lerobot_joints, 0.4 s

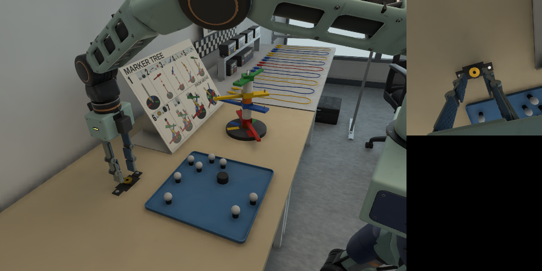R joints -37 71 -38 61 41 60 -12, 638 202 49, -1 -1 -100, 17 -98 1, 40. Torso joints 414. Base. Camera 97 516 491, 54 -66 -51, -79 -61 -5
{"j1.pos": -36.5, "j2.pos": 70.8, "j3.pos": -37.7, "j4.pos": 61.5, "j5.pos": 41.3, "j6.pos": 60.3, "j7.pos": -11.5, "grip.pos": 29, "t1.pos": 414.3, "forward.pos": 0.0, "left.pos": 0.0, "turn_left.pos": 0.0}

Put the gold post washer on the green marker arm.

{"j1.pos": -36.3, "j2.pos": 70.9, "j3.pos": -37.4, "j4.pos": 61.9, "j5.pos": 41.6, "j6.pos": 59.4, "j7.pos": -12.0, "grip.pos": 29, "t1.pos": 414.2, "forward.pos": -0.2, "left.pos": 0.1, "turn_left.pos": 0.0}
